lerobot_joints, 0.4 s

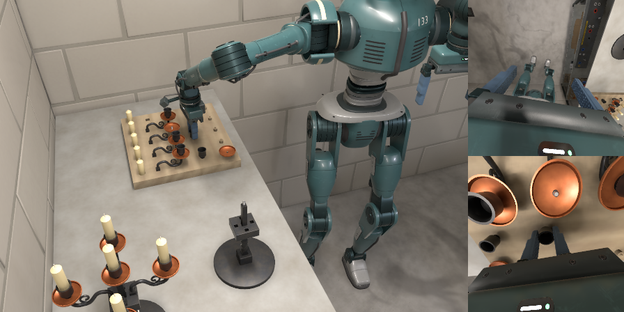R joints 99 51 116 106 94 56 -84, 8 -599 915, -1 -1 -100, -96 -29 1, 27. L joints 117 13 -89 85 -64 99 -105, 417 -4 1257, 0 0 -100, 0 -100 0, 110. Torso joints 494. Base. Camera 1214 -563 1780, -77 7 -63, 10 99 -2
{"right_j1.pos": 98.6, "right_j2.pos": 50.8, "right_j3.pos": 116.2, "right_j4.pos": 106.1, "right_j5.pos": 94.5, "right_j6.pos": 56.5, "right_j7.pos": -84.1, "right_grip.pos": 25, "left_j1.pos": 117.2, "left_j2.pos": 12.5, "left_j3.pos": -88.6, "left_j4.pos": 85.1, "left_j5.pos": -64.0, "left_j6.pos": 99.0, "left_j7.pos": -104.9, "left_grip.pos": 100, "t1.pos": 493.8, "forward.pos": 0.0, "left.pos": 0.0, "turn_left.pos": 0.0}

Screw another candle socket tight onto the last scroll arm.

{"right_j1.pos": 100.4, "right_j2.pos": 48.1, "right_j3.pos": 109.4, "right_j4.pos": 108.1, "right_j5.pos": 92.2, "right_j6.pos": 61.6, "right_j7.pos": -91.3, "right_grip.pos": 0, "left_j1.pos": 117.1, "left_j2.pos": 12.5, "left_j3.pos": -88.6, "left_j4.pos": 85.1, "left_j5.pos": -64.0, "left_j6.pos": 99.0, "left_j7.pos": -104.9, "left_grip.pos": 100, "t1.pos": 493.9, "forward.pos": 0.0, "left.pos": 0.0, "turn_left.pos": 0.0}
